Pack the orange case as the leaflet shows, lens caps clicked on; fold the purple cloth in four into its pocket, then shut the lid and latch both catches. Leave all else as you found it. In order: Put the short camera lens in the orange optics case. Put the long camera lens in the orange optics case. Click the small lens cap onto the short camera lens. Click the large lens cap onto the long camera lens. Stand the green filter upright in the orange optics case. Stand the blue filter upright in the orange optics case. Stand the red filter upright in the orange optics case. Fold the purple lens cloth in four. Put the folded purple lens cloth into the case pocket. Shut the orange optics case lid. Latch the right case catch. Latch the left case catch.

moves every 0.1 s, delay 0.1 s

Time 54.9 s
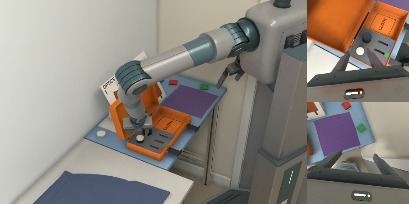C535 R602801719477591535583500556128e677782652 L482813622498587550600498509067e484683543

L498498493502501499500
L498498493502501499500
L497498492
L497498492501501499500
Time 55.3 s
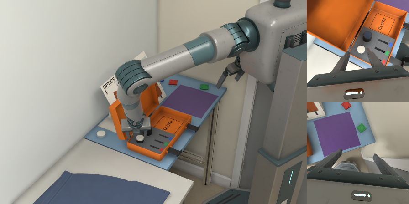C535 R602801719477591535583500556128e677782652 L481813620499586551600496508067e485682543

Re499499500 L497499493502501499500e503500495
L497499492502501499512
L494501490503502499500
L491503486504502499500
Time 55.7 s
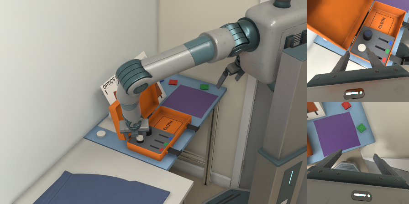C535 R602801719477591535583500556128e677782652 L480813618501585552600495507069e485681542

L488505482504503499500
L486505480505503499500
L484505479505503499500
L483505480505503499507
